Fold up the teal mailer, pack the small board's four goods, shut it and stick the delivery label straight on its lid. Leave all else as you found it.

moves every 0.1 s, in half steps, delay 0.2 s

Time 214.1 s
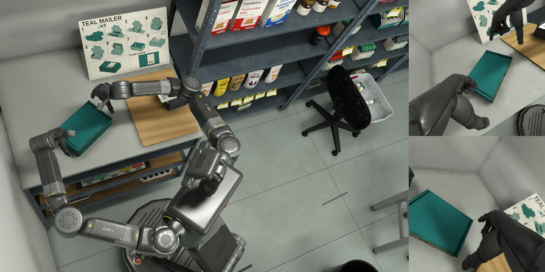C561 R479898468507600495421509561070t515490624i516605624m506546584r490541584l479540591e569865479 L449901417538592490529478407073t515497624i521409625m504409626r487409622l473409608e467855327

hold
Rr500500499l500501497
R511496503497494497500t500510501i500496501l501500498
R531494515495484489500t500516502i500490502e519488512
R550492525493474481500t500516501i500489501
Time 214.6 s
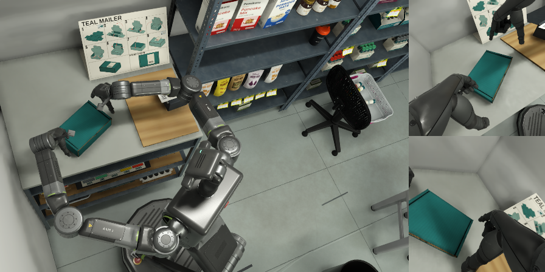C561 R479898468507600495421509560071t515488623i516605624m506544575r490540566l478539561e569865479 L449901417538592490529478407073t515497624i521409625m504409626r487409622l473409608e467855327

R559492529492468477500t500513500i500487500
R558492527490468476500t500511500i500489500
R558494527490468476500t499513500i499488500
R556494525490468478500t500514500i500487500
R556494525492468477500t500511500i500488500
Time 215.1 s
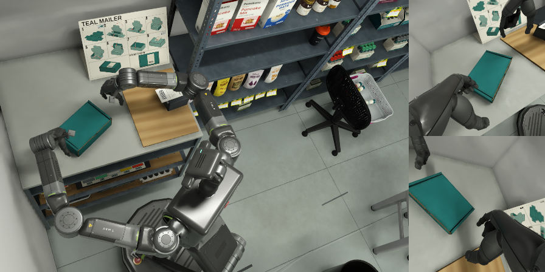C561 R491897474524597492413525542043t515508624i516589625m506544575r490540566l479539560e576863483 L449901417538592490529478407073t515497624i521409625m504409626r487409622l473409608e467855327

R556494525492468475500t500509500i500488500
R558494525492468475500t500500499i500497500m500500499
R558494525494468475500t501507498i501491498m500500498r500501498l500500498
R557494523498468476500t500501500i499496500m501500500r500501500l500500499
R559494522502468475500t500504500i500494499
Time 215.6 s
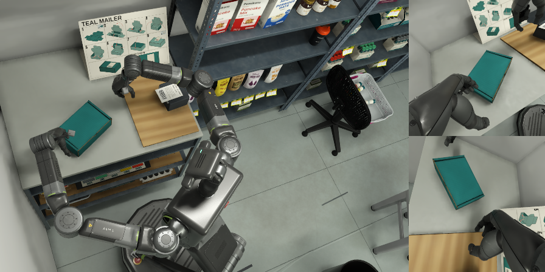C561 R505896480545589494412545514019t515523624i515572626m506544574r490540566l479539560e580861485 L449901417538592490529478407073t515497624i521409625m504409626r487409622l473409608e467855327

R557494523504470476500t499497501i499502501m500500501r500500501l500500501e514482505
R557494523506468476500t500502500i500497500e518472506
R559494520506468474500t501510498i501490498m499500498r500500498l500500499e520462505
R559494520506468474500t500502500i500498500m499500500r500499500l501500500e517458504
R559494520506468476500t500498500i500503500m500500501e519456503
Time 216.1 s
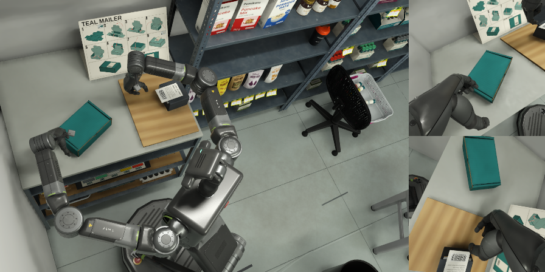C561 R522894488563577512424564490015t515525624i515567625m506544574r490540566l478539559e584857486 L449901417538592490529478407073t515497624i521409625m504409626r487409622l473409608e467855327

R559498520504468476500t499494501i499507501r500500501e519464503
R559504520504470476500e521466503
R550528518505474478500e519480503
R529564509503484487500e507506502
R513582503500492494500
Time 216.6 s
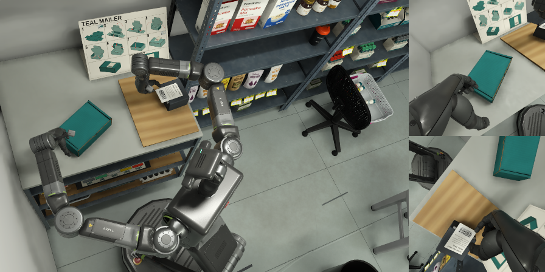C561 R537894494572561534444579475015t515525624i515568625m506544575r490540566l479539559e590848487 L449901417538592490529478407073t515497624i521409625m504409626r487409622l473409608e467855327

R502550500
hold
hold
hold
hold
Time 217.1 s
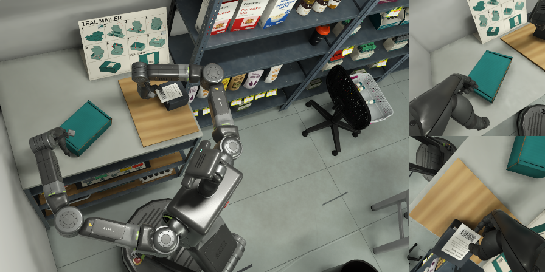C561 R539906496572557538449582473016t515525624i515568625m506544575r490540566l479539559e591850488 L449901417538592490529478407073t515497624i521409625m504409626r487409622l473409608e467855327

hold
R500496498
hold
R501496496
hold
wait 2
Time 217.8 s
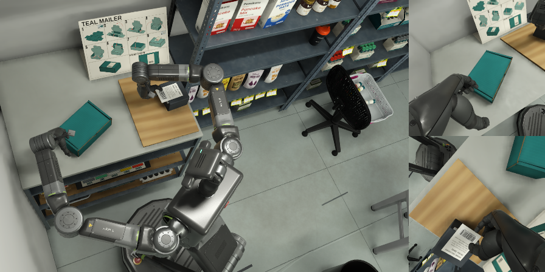C561 R539906495572558538449582473016t515525624i515568625m506544575r490540566l479539559e591850488 L449901417538592490529478407073t515497624i521409625m504409626r487409622l473409608e467855327

R502514500
R502530500
R504538501
R509532502502498500500
R516520506
R523508509
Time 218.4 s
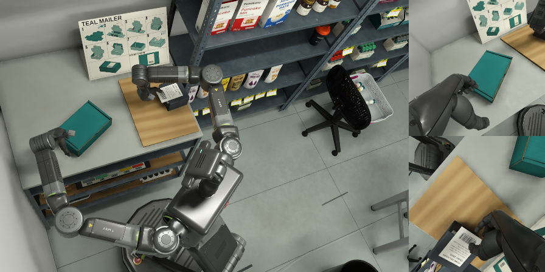C561 R539911496572558538449582473016t515525624i515568625m506544575r490540566l479539559e591852488 L449901417538592490529478407073t515497624i521409625m504409626r487409622l473409608e467855327

R525500510
R525498510
R517498508
hold
R501496498
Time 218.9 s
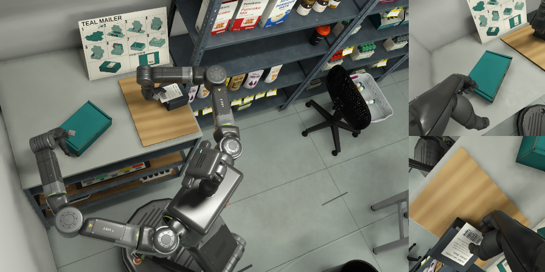C561 R545914499572557539450582473016t515525624i515568625m506544575r490540566l479539559e596854489 L449901417538592490529478407073t515497624i521409625m504409626r487408622l473409608e467855327

hold
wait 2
R500498498t500503500i500499500
R497500497t500505500i500496500
R495500495
R495500495t500504500i500496500
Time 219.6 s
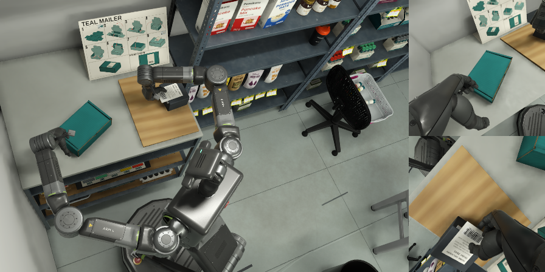C561 R545914499572557539450582473014t515526624i515568625m506544575r490540566l479539559e597854489 L449901417538592490529478407073t515497624i521409625m504409626r487409622l473409608e467855327

R495500495t500503500i500496500
R497500495t500503500i500496500
Rt500503500i500496500
Rt500504500i500496500
Rt500504500i500496500
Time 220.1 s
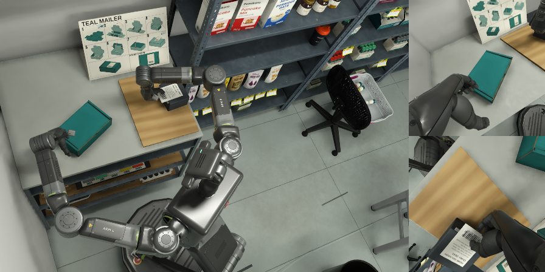C561 R543914498572557539450582473005t515532624i515561625m506544575r490540566l479539559e595854489 L449901417538592490529478407073t515497624i521409625m504409626r487409622l473409608e467855327

Rt500504500i501496500
Rt500504500i501496500
Rt500504500i501496500
R501486498t500504500i500496500
R501474498t500504500i500496500
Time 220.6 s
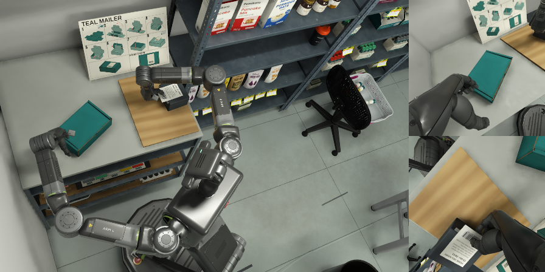C561 R543914498572557539450582473000t515538624i516556625m506544575r490540566l479539559e595854489 L449901417538592490529478407073t515497624i521409625m504409626r487409622l473409608e467855327

R502464500t500502500
R504460499t500504498i501495498m500500499r500500499
R509450502t501508496i502491496m500500497r500500497l500500498
R514438505t501511495i502490495e510472500
R516434506t501511496m500500497r500500497l501500497
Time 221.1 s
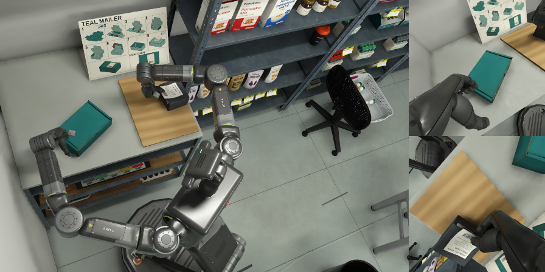C561 R544909498572557539450582473000t515540625i516553626m506544575r490540566l479539559e596852489 L449901417538592490529478407073t515497624i521409625m504409626r487409622l473409608e467855327

R518432506t501510497m500500497r500500497
R517434504i501491497m500500497l501500498e510474498
R516436504m500500497r500500497l500500498e511462495
R509458504m500500497r500500497l500500498e503470495
R504480501i502490496m500500497l500500498
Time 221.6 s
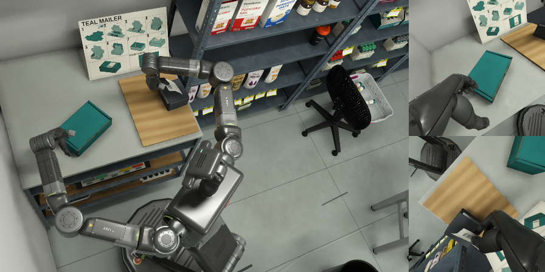C561 R547893500572558539449582473000t515541624i517552625m506544570r490540562l479539556e600846489 L449902417538592490529478407073t515497624i521409625m504409626r487409622l473409608e467855327

Rm500500497r500501497l500501498
hold
Rm500500497l500501498
R491498488500492500500 L500498498500502502500
R472500472500476500500m500501498r499501499l500501499 L499498502501506506500
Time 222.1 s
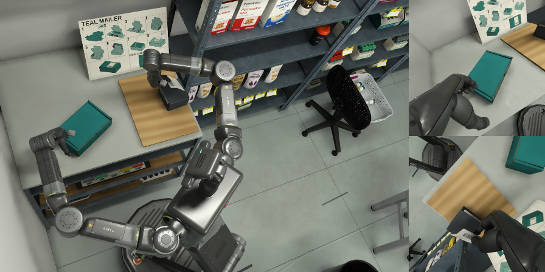C561 R548888501572557539450582473000t515541624i517552625m506544565r490541558l479540553e601842488 L449901417538592490529478407073t515497624i521409625m504409626r487409622l473409608e467855327

R456500457501464498500 L497500505502510510500e503492505
R451500453501460498500 L495500505503510512500
R453500452502458500500r500502499 L495500505503510512500
R453502454502458500500 L497500505503512512500
R454500456502460500500 L498500507503512514500
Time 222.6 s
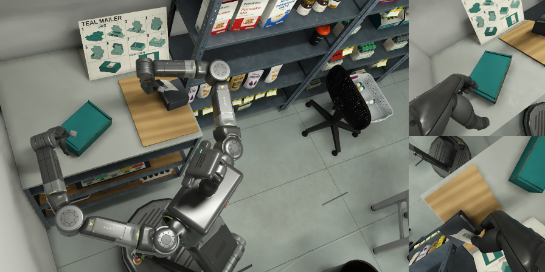C561 R539889494561556556458583462000t515541624i517552625m506545563r490542557l478541551e595841487 L447902419532594489524481405073t515497624i521409625m504409626r487409622l473409608e467854328

R454500456500460500500 L498500507503512514500
R454500456500460500500e462492487 L497500505503512512500
R456500455502458500500e461488485 L497500505503512512500
R456500457502458500500 L495500505503510512500
R456500457502458500500 L498500507503510512500
